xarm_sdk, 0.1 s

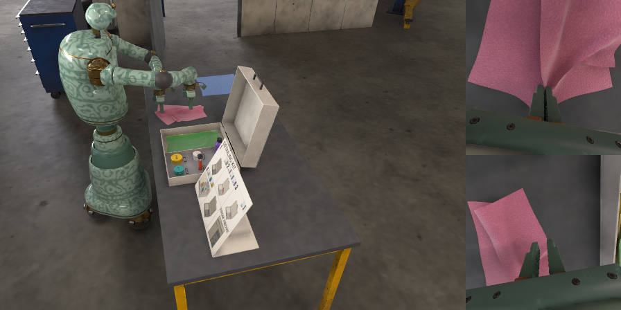R 519 -113 98, -2 0 -100, 0 -100 0, 14. L 351 -5 31, 1 0 -100, -6 -100 0, 2. Base. Camera 280 -1950 1160, 21 76 -61, 97 -26 1
right.set_servo_cartesian([518.8, -112.8, 98.3, 179.7, 0.9, -0.2])
right.set_gripper_position(111)
left.set_servo_cartesian([351.2, -4.9, 31.2, -179.8, -0.3, -3.5])
left.set_gripper_position(16)
base.move(0.0, 0.0, 0.0)

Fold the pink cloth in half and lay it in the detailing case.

right.set_servo_cartesian([553.4, -91.7, 73.7, 179.8, 0.3, -0.2])
left.set_servo_cartesian([351.1, -4.8, 31.2, -179.9, -0.3, -3.5])
left.set_gripper_position(0)
base.move(-0.1, 0.2, 0.0)
